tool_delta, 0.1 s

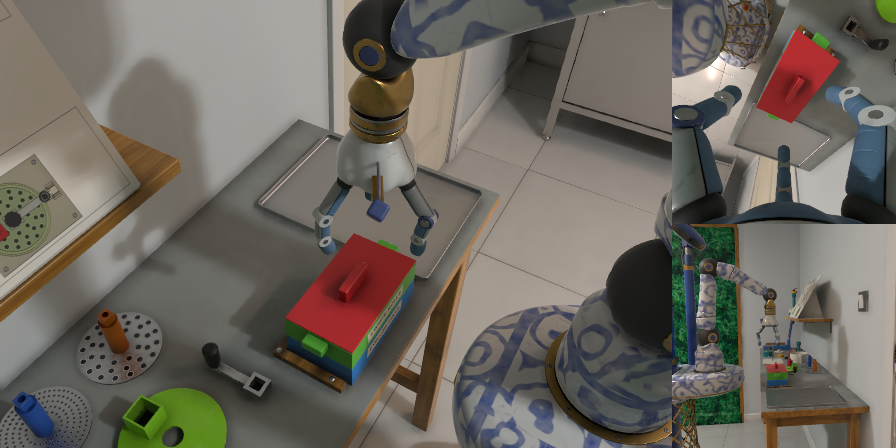R 40 534 514, 0 100 1, -85 -1 53, 103, tips 0 -60 146, 51 30 147, -52 30 147. Base. Camera 754, -1 72 70, 100 1 0

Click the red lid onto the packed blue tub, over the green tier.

done
